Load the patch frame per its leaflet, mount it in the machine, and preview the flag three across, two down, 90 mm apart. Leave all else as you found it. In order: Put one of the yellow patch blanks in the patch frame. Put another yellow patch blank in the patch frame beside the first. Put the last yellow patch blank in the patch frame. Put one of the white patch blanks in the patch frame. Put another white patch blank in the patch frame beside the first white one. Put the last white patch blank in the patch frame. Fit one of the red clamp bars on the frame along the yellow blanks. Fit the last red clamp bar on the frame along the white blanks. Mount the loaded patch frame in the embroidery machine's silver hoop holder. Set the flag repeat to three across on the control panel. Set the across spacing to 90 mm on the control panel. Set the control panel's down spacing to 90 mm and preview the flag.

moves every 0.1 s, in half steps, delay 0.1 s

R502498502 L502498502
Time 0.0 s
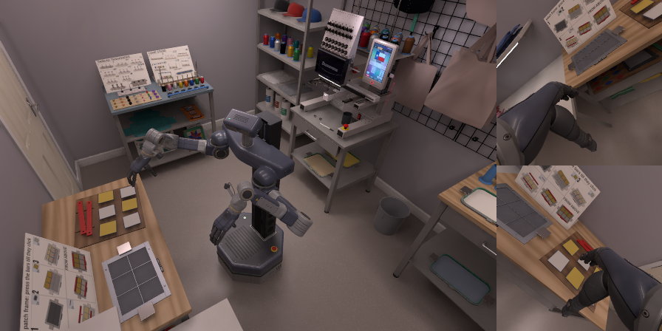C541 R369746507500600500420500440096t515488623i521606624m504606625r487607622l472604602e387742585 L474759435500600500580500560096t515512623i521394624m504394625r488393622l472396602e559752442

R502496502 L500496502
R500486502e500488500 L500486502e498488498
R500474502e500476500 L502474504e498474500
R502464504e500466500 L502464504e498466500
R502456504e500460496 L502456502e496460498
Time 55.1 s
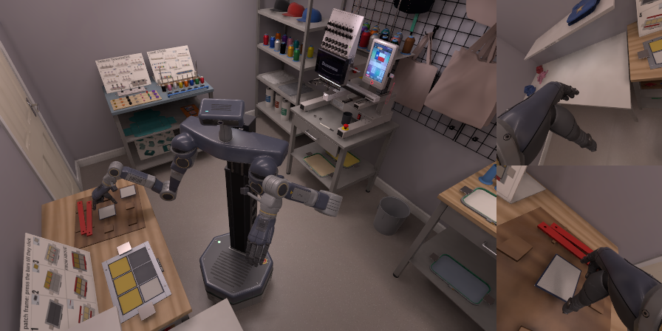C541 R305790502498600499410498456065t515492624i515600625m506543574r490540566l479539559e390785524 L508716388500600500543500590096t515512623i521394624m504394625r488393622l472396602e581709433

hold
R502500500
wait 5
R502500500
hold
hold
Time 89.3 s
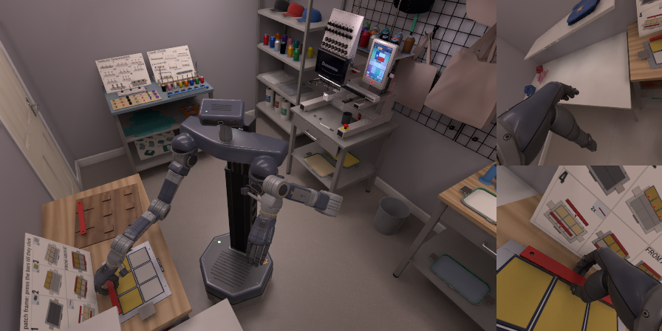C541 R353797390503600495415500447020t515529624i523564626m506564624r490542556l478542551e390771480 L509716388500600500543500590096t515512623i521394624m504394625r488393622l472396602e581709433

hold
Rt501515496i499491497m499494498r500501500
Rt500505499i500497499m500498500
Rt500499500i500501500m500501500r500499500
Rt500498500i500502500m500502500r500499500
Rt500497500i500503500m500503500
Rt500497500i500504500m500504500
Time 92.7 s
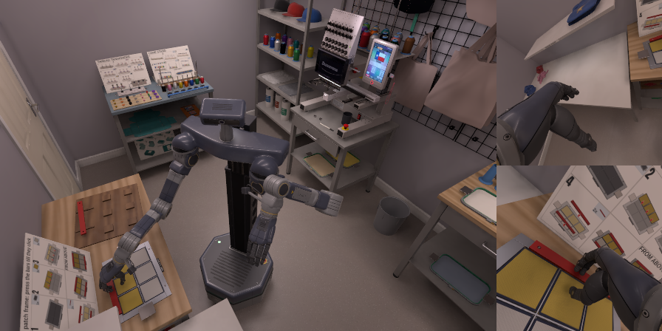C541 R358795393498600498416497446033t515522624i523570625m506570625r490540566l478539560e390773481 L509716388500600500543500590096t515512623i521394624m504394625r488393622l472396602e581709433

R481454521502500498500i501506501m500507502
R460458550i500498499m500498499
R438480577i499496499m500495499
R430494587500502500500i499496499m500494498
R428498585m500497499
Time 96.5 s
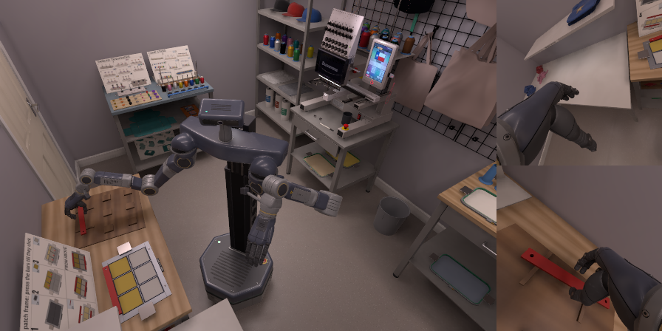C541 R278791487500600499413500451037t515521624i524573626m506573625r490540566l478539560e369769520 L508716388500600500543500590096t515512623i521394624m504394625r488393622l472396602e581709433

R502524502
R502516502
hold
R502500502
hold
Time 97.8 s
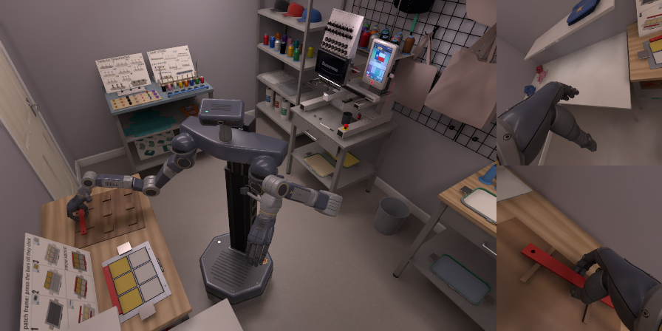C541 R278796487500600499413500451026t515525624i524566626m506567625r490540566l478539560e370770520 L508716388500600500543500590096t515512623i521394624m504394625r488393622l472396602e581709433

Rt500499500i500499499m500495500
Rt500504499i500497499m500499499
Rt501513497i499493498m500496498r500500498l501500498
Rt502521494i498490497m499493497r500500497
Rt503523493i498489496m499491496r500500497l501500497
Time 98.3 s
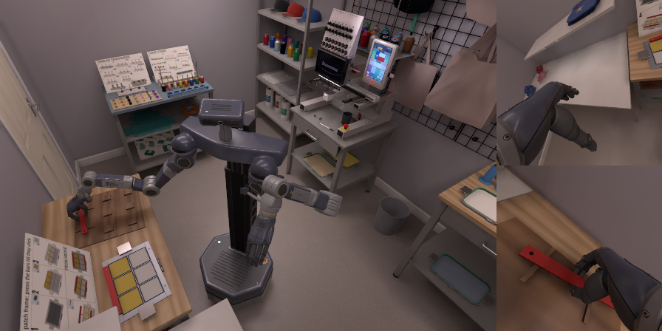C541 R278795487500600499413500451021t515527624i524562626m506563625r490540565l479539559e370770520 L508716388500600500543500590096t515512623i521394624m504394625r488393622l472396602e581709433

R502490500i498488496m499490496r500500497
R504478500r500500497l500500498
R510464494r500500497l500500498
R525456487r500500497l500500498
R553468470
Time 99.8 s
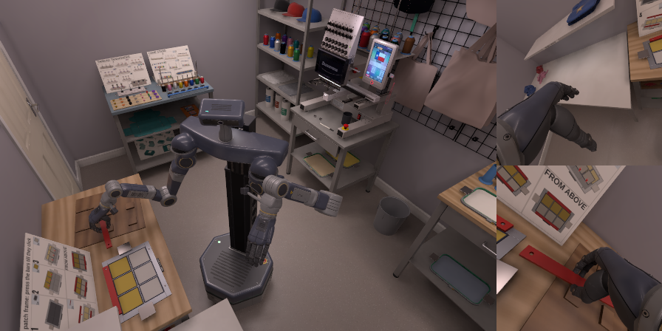C541 R325787459499600500414500449020t514528624i524562625m506563625r490543556l478541551e393786513 L508716388500600500543500590096t515512623i521394624m504394625r488393622l472396602e581709433

R586502450500498498500
R586500450
R586500450500498498500
R586500450500498500500e512502491
R586502452500498500500e509500488
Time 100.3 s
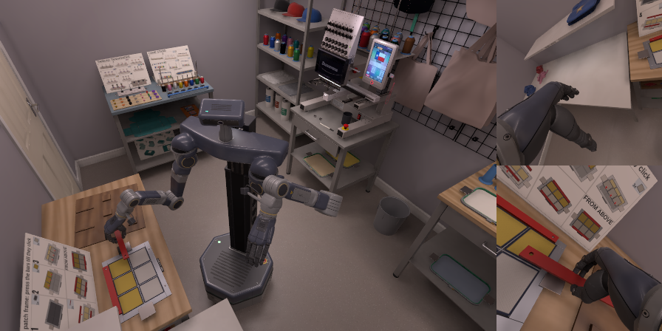C541 R347788446500600500414500448020t514528624i524562625m506563625r490543556l478541551e398788510 L509716388500600500543500590096t515512623i521394624m504394625r488393622l472396602e581709433

R586500452
R586500450500498498500
R586500450
R586500450500498500500
R586500450
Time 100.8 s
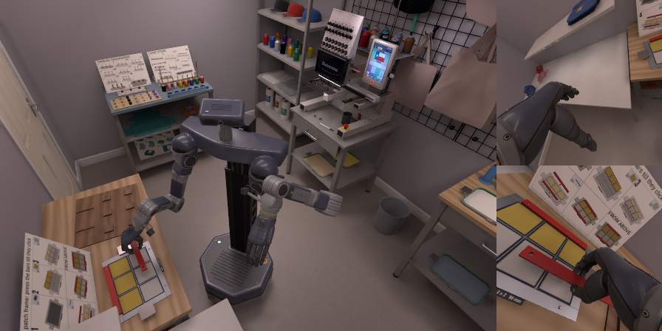C541 R372788431500600500415500447020t514528624i524562625m506563625r490543556l478541551e400787504 L509716388500600500543500590096t515512623i521394624m504394625r488393622l472396602e581709433

R582502452500498500500
R570506461
R556510469498498498500
R535518482
R516522493e500502502
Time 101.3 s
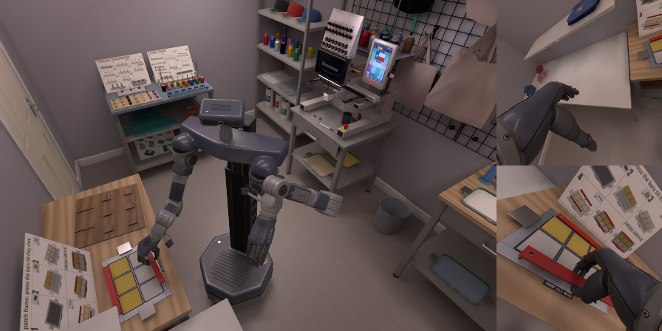C541 R392789418500600500416500446020t514528624i524562625m506563625r490543556l478541551e402785495 L509716388500600500543500590096t515512623i521394624m504394625r488393622l472396602e581709433

R506518500
R500510502
R498504502
hold
hold
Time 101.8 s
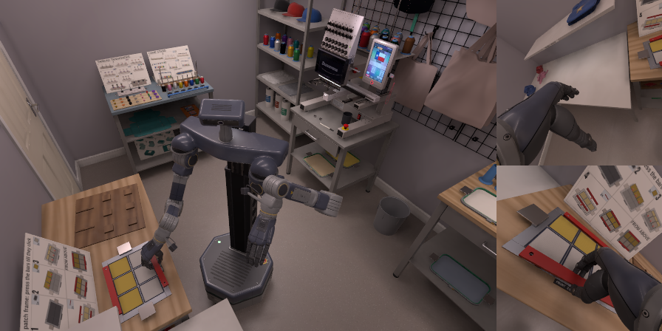C541 R395794417500600500416500446020t514528624i524562625m506563625r490543556l478541551e402786496 L509716388500600500544500590096t515512623i521394624m504394625r488393622l472396602e581709433

R500500504
hold
R498500502498502500500
R496502502494504498500
R498504502
R498502502
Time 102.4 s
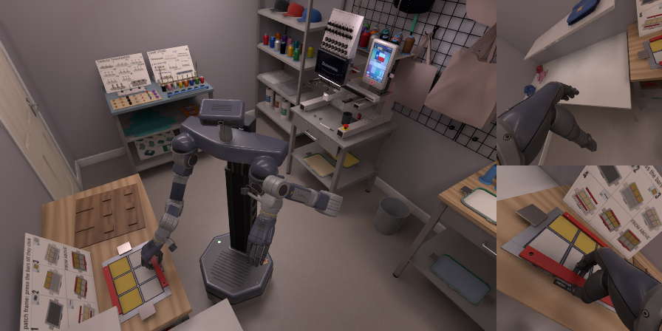C541 R395794417501600498415500447020t514528624i524562625m506563625r490543556l478541551e403786497 L509716388500600500543500590096t515512623i521394624m504394625r488393622l472396602e581709433

R500502502
hold
hold
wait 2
R498500504
R496500504
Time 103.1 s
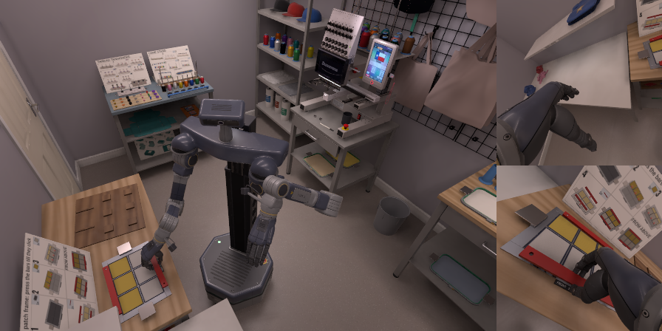C541 R394795417501600497415500447020t514528624i524562625m506563625r490543556l478541551e403786497 L509716388500600500543500590096t515512623i521394624m504394625r488393622l472396602e581709433

hold
hold
R500500504
hold
R500498502498502500500
R500500500
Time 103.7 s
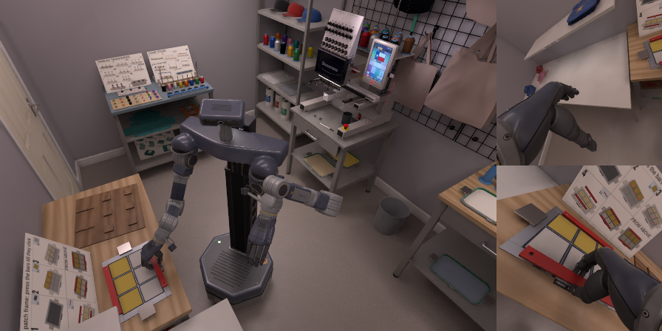C541 R394795417501600497415500447020t514528624i524562625m506563625r490543556l478541551e403787498 L509716388500600500543500590096t515512623i521394624m504394625r488393622l472396602e581709433

R502504500
R502504502
R502502504
R502500504
R502502504
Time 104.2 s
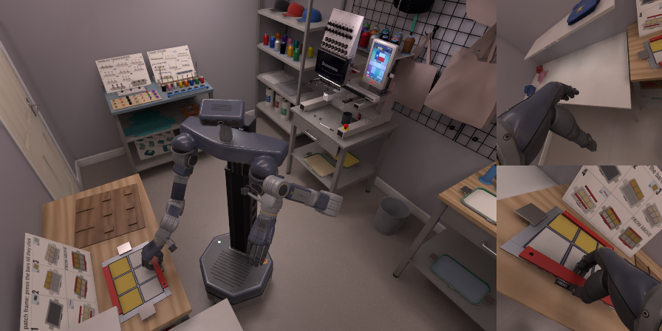C541 R395796417501600497415499448020t514528624i524562625m506563625r490543556l478541551e404787498 L509716388500600500543500590096t515512623i521394624m504394625r488393622l472396602e581709433

R504502504
hold
R500502504
R498500502
R496500500
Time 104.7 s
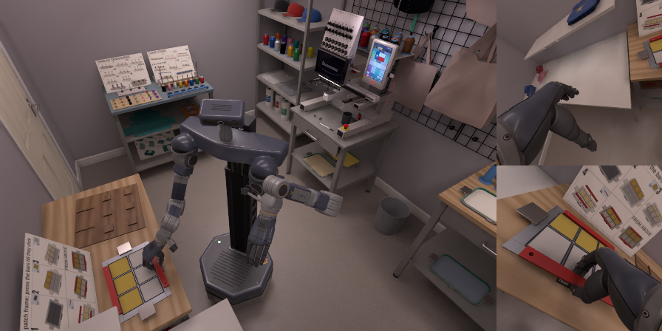C541 R395796417501600497415499448020t514528624i524562625m506563625r490543556l478541551e404787499 L509716388500600500543500590096t515512623i521394624m504394625r488393622l472396602e581709433

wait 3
R500500504t504522493m500491496
hold
hold
Rt503517495i498491497m500493497
Rt501506499i499497499m500498499
Rt500499500i500501500m500501500
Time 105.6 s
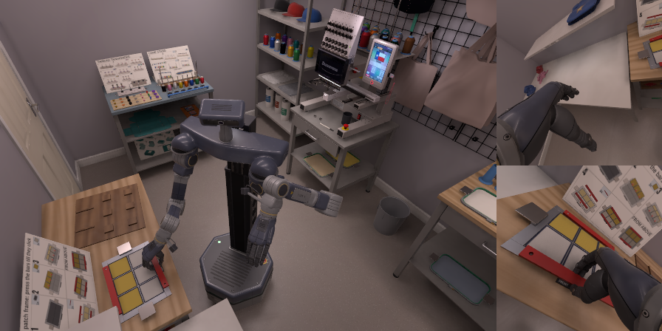C541 R395796417501600497415499448020t515528624i523562625m506563625r490543556l478541551e404787499 L509716388500600500543500590096t515512623i521394624m504394625r488393622l472396602e581709433

Rt500498500i500502500m500502500
Rt500497500i500503500m500503500
Rt500496500i500504500m500504500
Rt500496500i500506500m500505500r500498504l500500503
Rt500499500r500499503l500499503
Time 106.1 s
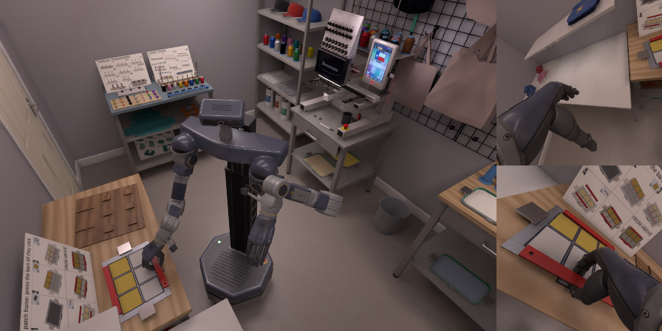C541 R395797417501600497415499448030t514523624i524568626m506568625r490543557l478541552e404787499 L509716388500600500543500590096t515512623i521394624m504394625r488393622l472396602e581709433

Rr500498507l501498506
Rt501501500r500499504l500499503
Rr500500504l500500503
R498492502r500500502l500500502
R500486502r500500502
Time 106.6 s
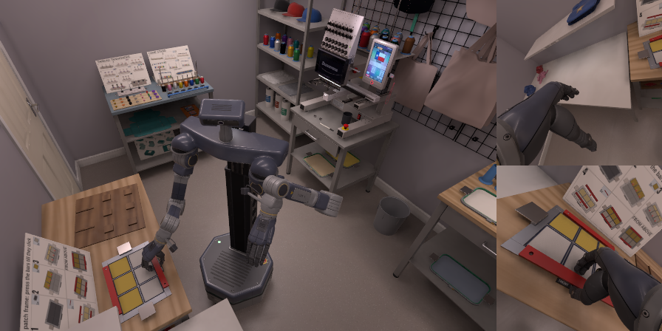C541 R395796417501600497415499448032t515523624i524570626m506570625r490541564l478540557e404787498 L509716388500600500543500590096t515512623i521394624m504394625r488393622l472396602e581709433

R506482506502500500500r500500502
R512484511r500500502l501500501
R519490513502498502500r500499501
R521498515504496502500
R516506511504496502500l500499501
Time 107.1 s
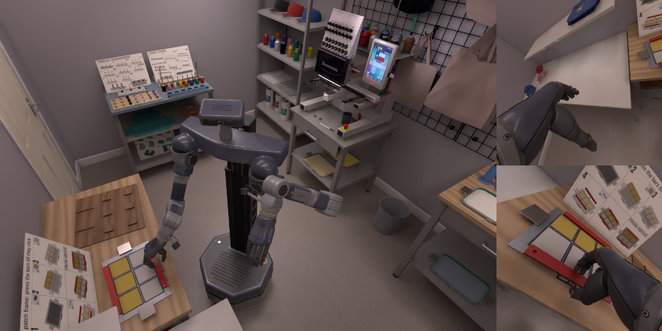C541 R398793419500600498415499447032t515523624i524570626m506570625r490540566l479540559e404786497 L509716388500600500543500590096t515512623i521394624m504394625r488393622l472396602e581709433

R508510506
R504512504
R502516504
R502522504
R502526504
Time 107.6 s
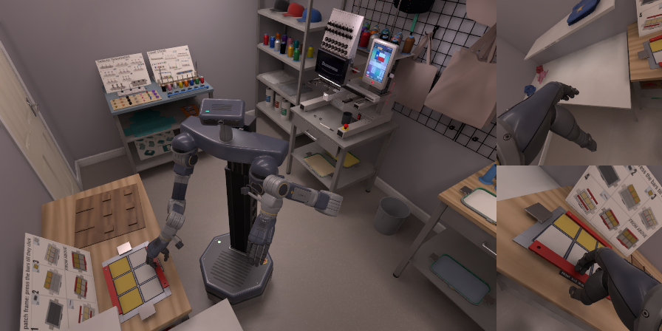C541 R400794420498600498416498446032t515523624i523571625m506570625r490540566l478539560e405787498 L509716388500600500543500590096t515512623i521394624m504394625r488393622l472396602e581709433

R502530504
R502534504i501500501
R502538506m500501501
R504540506m500502501
Ri501502502
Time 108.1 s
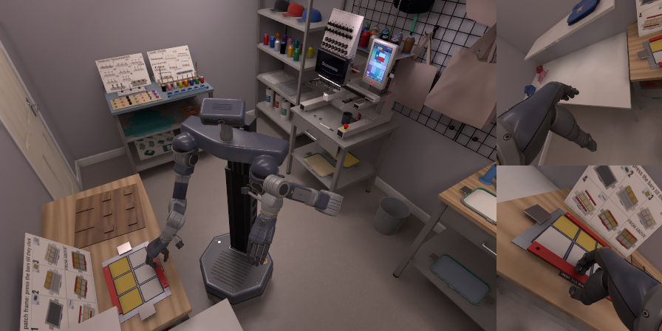C541 R399794419497600495416495446031t515523624i523568624m506568624r490540566l478539560e406788499 L509716388500600500544500590096t515512623i521394624m504394625r488393622l472396602e581709433

Ri501503502m500503502
Rm500504502
Ri501504502
R504542504
R504544504m500505502
R504548506i501505503
R504552506m500506503
R504554504i501506503
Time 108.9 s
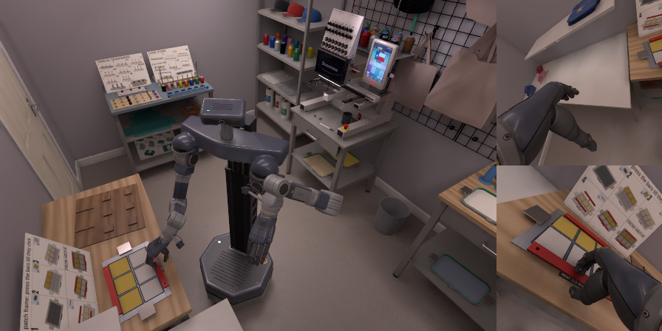C541 R399794419496600494416494447030t515523624i523568624m506568624r490540566l478539560e406788500 L509716389500600500543500590096t515512623i521394624m504394625r488393622l472396602e581709433

Ri502507503m500507503
hold
Ri502508503m500508503
hold
R504556504i502509502
R504560504m500508502
R504562504i502510502
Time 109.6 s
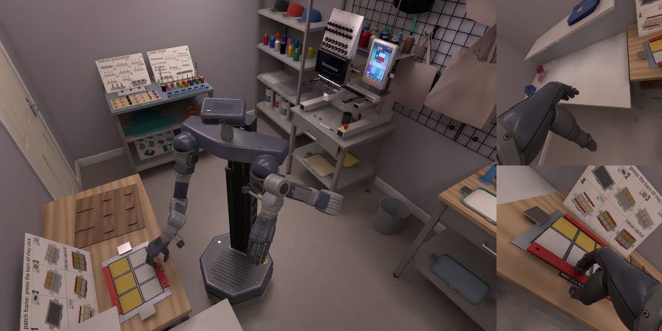C541 R400794420496600493416493447031t515523624i524569625m506570625r490540566l478539560e406788501 L509716389500600500543500590096t515512623i521394624m504394625r488393622l472396602e581709433

R504564504m500508503
R502566504
hold
R502566504i502510502
hold
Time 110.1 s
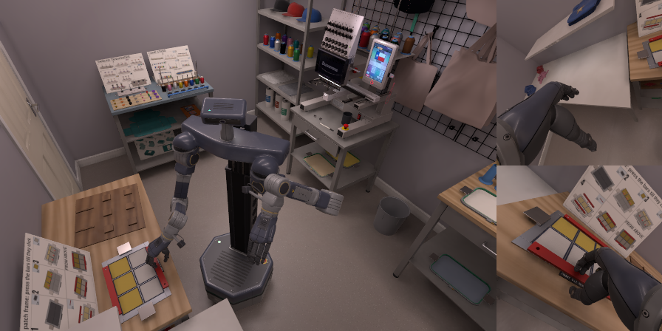C541 R400794419495600492416491447032t515523624i524570625m506571625r490540566l478539560e407788501 L510716389500600500543500590096t515512623i521394624m504394625r488393622l472396602e581709433

hold
R502554504
R502544504
R500534504
R500522504i501506502m500504503
R498510504i501503501m500503503
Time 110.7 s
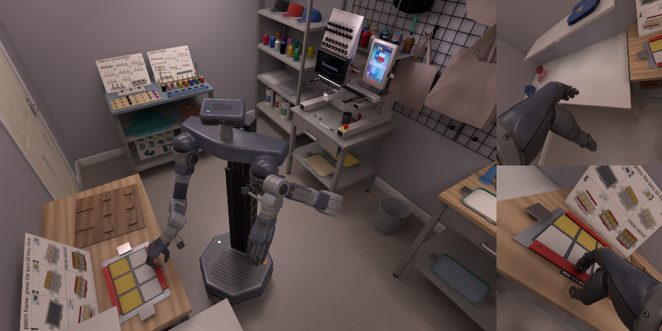C541 R400795420497600496416495446036t515523624i524574626m506573626r490540566l478539560e406788500 L509716388500600500544500590096t515512623i521394624m504394625r488393622l472396602e581709433

R498506502
R498504502i500501500m500501501
R498504502i499498499
Ri499495498
R496504502m501501500
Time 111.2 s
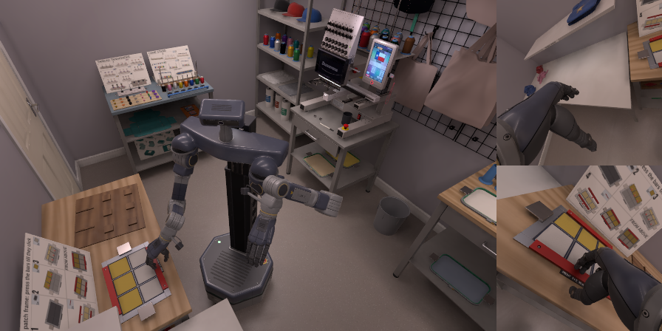C541 R400794419499600499416499446035t515523624i524573626m506573627r490540566l478539560e405787497 L509716388500600500543500590096t515512623i521394624m504394625r488393622l472396602e581709433

Ri500497499m501500500
hold
R496504500
Rm499500500
hold
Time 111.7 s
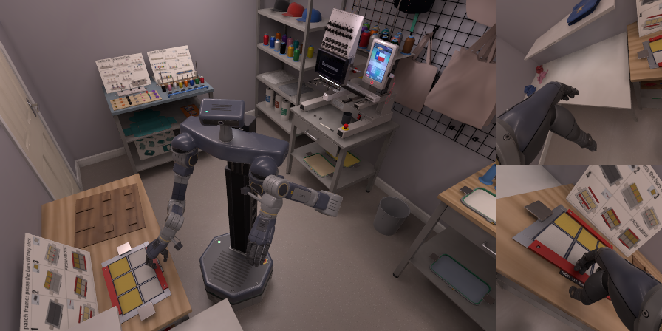C541 R399795419499600500416499446033t515523624i524571625m507571626r490540566l478539560e405787497 L509716388500600500543500590096t515512623i521394624m504394625r488393622l472396602e581709433

hold
R496504502
hold
Rm500501500
hold
R498502502 Lt500496501i500504501m500504500r500504500l500503502
R496494502 Lt500489501i500512501m500512500r500512500l500509505
R494488500 Li500513501m500512500r500512500
R488490495 Lt500487500i500511500m500512500r500512500l501509504
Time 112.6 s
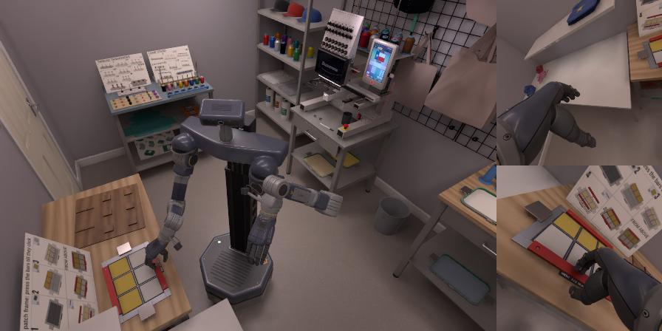C541 R399794419499600500416499446033t515523624i524570625m506571625r490540566l478539560e405787496 L509716388500600500543500590083t515503624i521406626m504404625r488404622l472403606e581709433

R484498493m500499500 Lt500488500i500511500m500512500r500512500l501510503
R482506493 Lt500487500i500511500m500512500r500512500l500510502
R484510493 L498500502t500488500i500511500m500512500r500512500l500509501
R492514498 L492506500496494500500t500494500i500501500m500501500r500505500
R498516502 L484512495490488500500t501482498i500507499m500503499r500504500l500505500
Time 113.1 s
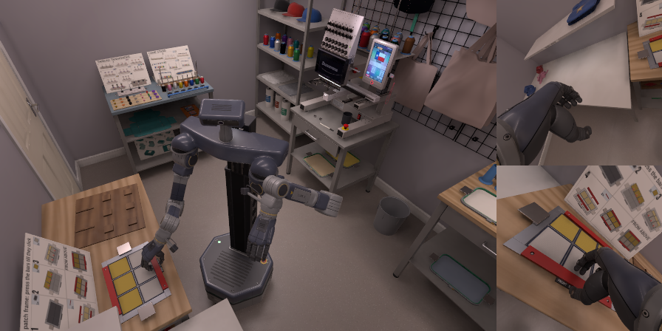C541 R395795417500600500416500446032t515523624i524570625m506570625r490540566l478539560e404786496 L508716387500600500543500590051t515486624i521420626m504420625r488420622l473416609e581709433

R506510506 L476518491484482497500t500501500i500501500m500501500
R515504513 L471524487480478497500t501489498i500510499m500507499
R531500521 L467526484478476497500t499506500i500500501m500503500
R545500532i499499500e509506514 L465530482476472497500t499504500i500499500e473484469
R550500536 L463532482474472499500t499506501e460492454
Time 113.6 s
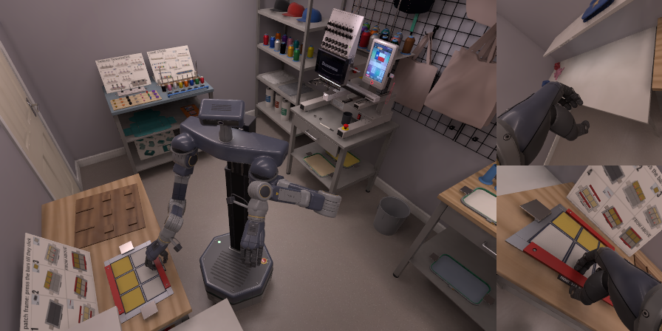C541 R402797421499600500416499446033t515523624i524571625m506571626r490540566l478539560e406788499 L500724382505598481521517596042t515481624i521424626m504424625r488422622l472420609e577705428

R548500534 L461536482474474499500e449508442
R548500534 L453548484474482503500e449522444
R548500534 L447558488474494507500e462528458
R550500534i500498500 L454554498480514509500e495540488
R550500534m501498499 L468546507487528511500e523564515
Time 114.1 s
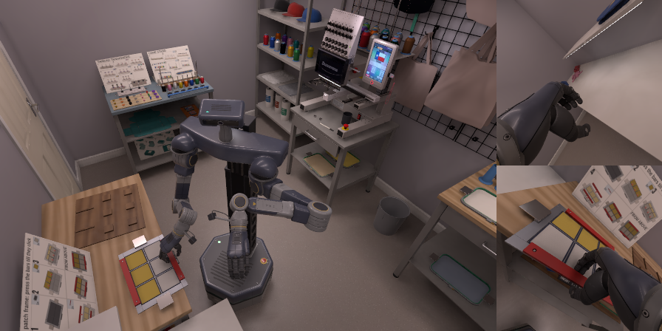C541 R415797430500600499416499446033t515523624i523571625m506571626r490540566l478539560e411790503 L487737377503592460512539591045t515483624i521423625m504423625r488422622l472420609e567711417

R546500534 L479540511493534512500e538576536
R541500530 L483536513495536512500e544570550
R529500519e518502507 L481532511497536512500e543558556
R516498511e524502507 L479532511497536512500e537552558
R504486502m499499500e530504501 L479534511495534512500e533548560
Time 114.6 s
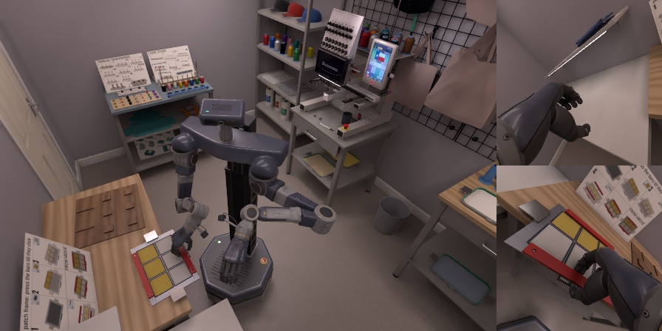C541 R425797436500600500416499446032t515523624i524570625m507570625r490540566l478539560e414791505 L481747379481589459534545583045t515483624i521423625m504423625r488422622l472420609e577726427

R496476500e540504498 L481534511496534510500
R496470500i500501500m499500500e548502496 L486528509496530510500
R496468502m500501500e552500494 L488522509498526510500
R496464502498498500500e554498493 L488522507498524508500
R488446501494496496500e555494483 L484526509496526508500
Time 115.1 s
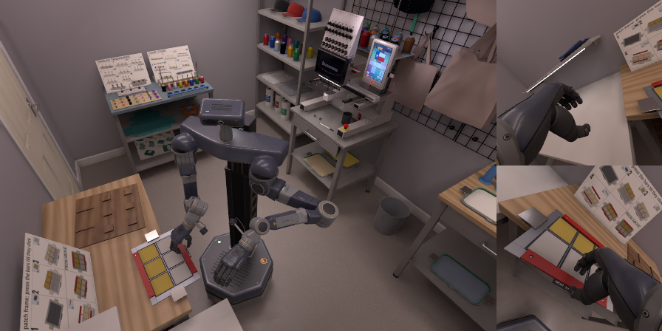C541 R424789435500600500416500446032t515523624i524570625m506570625r490540566l478539560e425791504 L476755382462585464552551568045t515483624i521423625m504423625r488422622l472420609e584734440

R478424499490492492500e556486467 L479532511496532510500
R466416498486486489500e542480454 L479536511493534514500
R456414498481480485500e531476443 L479538513491532516500
R450414496479478483500e541462428 L477542521489528520500
R448414494479478485500e562438409 L477546529485522523500
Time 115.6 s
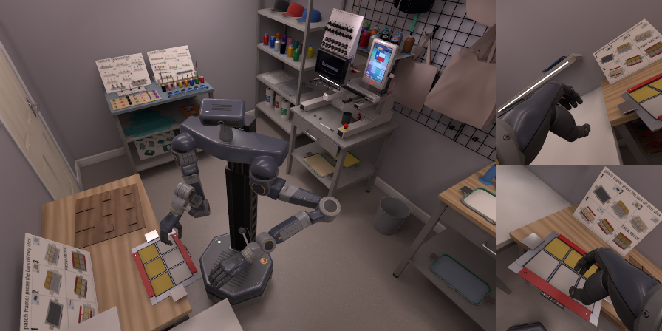C541 R415766433514598486425501433032t515523624i524571625m506570625r490540566l478539560e441784489 L469766385441576473562564545045t515483624i521423625m504423625r488422622l472420609e585730442

R454418496479480485500e573412397 L480546533483514525500
R458424498481482485500e571386393 L484544535481506525500
R456426496481482487500e557360395 L484542537481498527500
R454426492477480487500e535338401 L482540539481494527500
R454428490475482487500e510336418 L482540539481494527500
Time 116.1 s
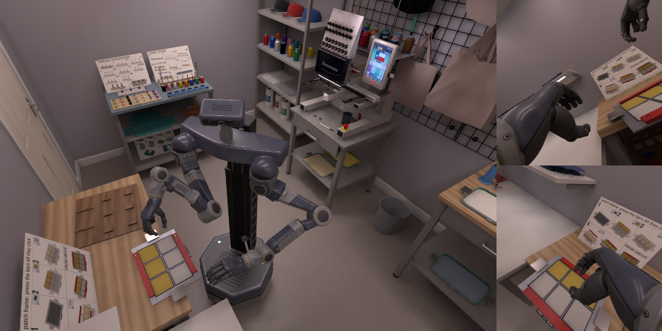C541 R404744431532590471439496421032t515523624i524571625m506570625r490540566l478539560e457750460 L464778394423553464544585529045t515483624i521423625m504423625r488422622l472420609e580757457

R457432488472484489500e487350441 L484542539481494529500
R459440484470486489500e474374459 L484542539479494529500e461552522
R463446480470488489500e465398472 L484542539479496529500e464538494
R465454478468490491500e467416482 L484544537481496529500e459538480
R469462477468492493500e470424491 L482542537481494529500e451538474
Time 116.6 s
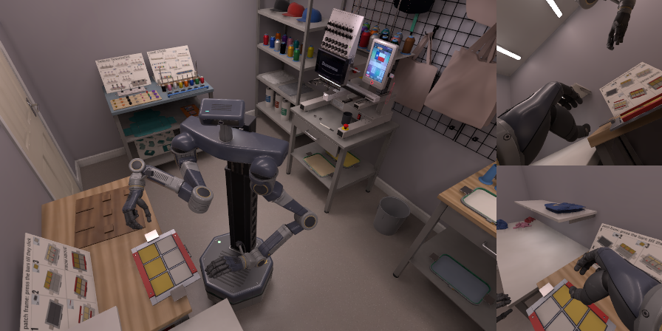C541 R394729425545577455448482416032t515523624i524571625m506570625r490540566l478539560e451721450 L460788403415524453520597515045t515483624i521423625m504423625r488422622l472420609e571770463

R471470477468494493500e474430497 L482542537479494527500e443542473
R473474475466496490500e474436501 L484542537479494527500e431548487
R477478477468498493500e476454501 L484536533481496527500
R481482481474498495500e478472499 L487530527483498523500
R487488485480498495500 L491524522487498515500
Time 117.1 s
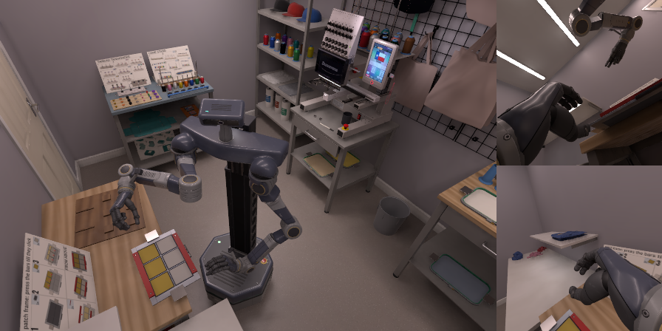C541 R387720417553557437451460423032t515523624i524571625m506570625r490540566l478539560e443703449 L456798412416492447493600496045t515483624i521423625m504423625r488422622l472420609e554782460

R490490492486498495500 L493516516492498510500
R496494496 L496508510496500506500
R500496500498500500500
R502498502 L502500502
hold
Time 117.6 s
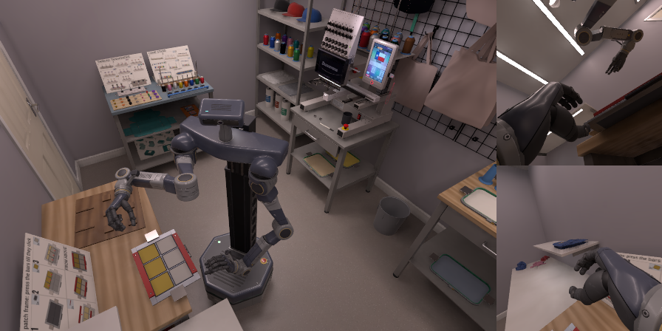C541 R386718415555550433450455426032t515523624i524571625m506570625r490540566l478539560e440700448 L455801415417483447486599491045t515483624i521423625m504423625r488422622l472420609e545787462

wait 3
L500498502
hold
L500498504
hold
L500498502
L496498504
